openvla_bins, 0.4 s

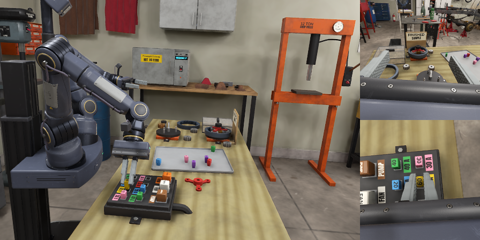R -161 185 844, -8 93 -37, -100 -6 6, 13. L -218 -198 1550, 96 18 -21, -25 29 -92, 110. Base. Camera 472, 5 -97 -25

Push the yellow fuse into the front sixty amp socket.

129 129 129 128 128 128 0 128 128 128 128 128 128 255 128 128 128
